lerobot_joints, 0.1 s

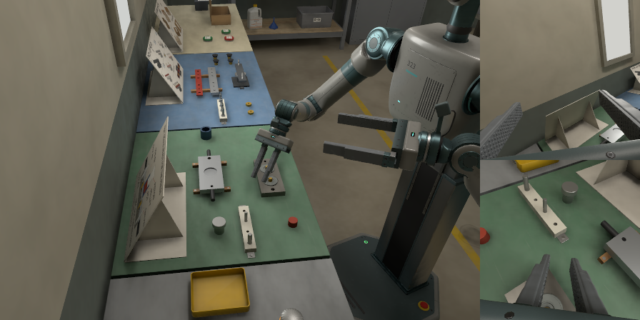R joints 12 34 -21 127 -145 78 9, 568 -200 931, 56 33 -76, 51 -86 0, 33. L joints 39 53 -11 134 -107 49 9, 586 186 1362, 66 -74 -7, -75 -66 -5, 128. Torso joints 823. Base. Camera 1071 744 1829, -33 -72 -61, -91 41 0
{"right_j1.pos": 11.6, "right_j2.pos": 34.0, "right_j3.pos": -20.9, "right_j4.pos": 126.6, "right_j5.pos": -145.1, "right_j6.pos": 78.3, "right_j7.pos": 8.7, "right_grip.pos": 26, "left_j1.pos": 39.2, "left_j2.pos": 52.5, "left_j3.pos": -11.4, "left_j4.pos": 133.9, "left_j5.pos": -106.7, "left_j6.pos": 48.6, "left_j7.pos": 9.5, "left_grip.pos": 100, "t1.pos": 822.9, "forward.pos": 0.0, "left.pos": 0.0, "turn_left.pos": 0.0}

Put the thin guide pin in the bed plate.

{"right_j1.pos": 20.4, "right_j2.pos": 29.0, "right_j3.pos": -25.9, "right_j4.pos": 119.4, "right_j5.pos": -142.8, "right_j6.pos": 78.4, "right_j7.pos": 4.1, "right_grip.pos": 26, "left_j1.pos": 39.1, "left_j2.pos": 52.6, "left_j3.pos": -11.4, "left_j4.pos": 133.9, "left_j5.pos": -106.7, "left_j6.pos": 48.6, "left_j7.pos": 9.4, "left_grip.pos": 100, "t1.pos": 822.9, "forward.pos": 0.0, "left.pos": 0.0, "turn_left.pos": 0.0}
